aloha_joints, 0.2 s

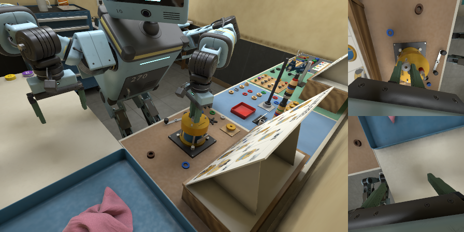R joints 68 128 -22 131 124 -82 20, 295 -439 211, 0 0 -100, 0 -100 0, 110. L joints 149 -2 -107 74 -61 81 144, 514 -69 153, -1 0 -100, -96 28 0, 22. Torso joints 291. Base. Camera 862 -513 577, -57 55 -61, 66 75 6
[2.598, -0.040, -1.866, 1.293, -1.064, 1.415, 2.518, 0.20, 1.188, 2.228, -0.387, 2.285, 2.168, -1.437, 0.355, 1.00, 0.291, 0.000, 0.000, 0.000]

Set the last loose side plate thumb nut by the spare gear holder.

[2.580, 0.056, -1.825, 1.356, -1.116, 1.454, 2.156, 0.12, 1.187, 2.228, -0.386, 2.284, 2.168, -1.438, 0.356, 1.00, 0.291, 0.000, 0.000, 0.000]
